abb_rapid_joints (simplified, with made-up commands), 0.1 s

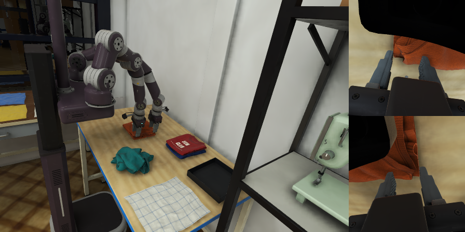R joints -26 22 89 55 52 14 -24, 324 -13 49, -1 21 -98, -1 -98 -21, 44. L joints -32 64 27 60 -17 36 -135, 450 -11 53, 0 20 -98, 3 98 20, 48. Torso joints 841. Base. Camera -178 -1069 711, 55 73 -41, 82 -56 11
T_ROB_R: MoveAbsJ [-26.1,22.0,89.0,55.1,52.0,14.1,-24.0], v10, fine, tool0;
T_ROB_R: g_MoveTo 44.2;
T_ROB_L: MoveAbsJ [-32.2,64.1,27.5,60.2,-17.3,35.7,-135.0], v10, fine, tool0;
T_ROB_L: g_MoveTo 48.3;
Set_torso [841.0];
Set_base [0.0,0.0,0.0];

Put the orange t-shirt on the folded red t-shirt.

T_ROB_R: MoveAbsJ [-26.1,23.6,89.7,52.9,52.8,13.9,-24.8], v100, fine, tool0;
T_ROB_L: MoveAbsJ [-32.2,65.5,27.4,59.3,-17.4,35.3,-134.7], v80, fine, tool0;
Set_base [0.0,-0.1,0.0];
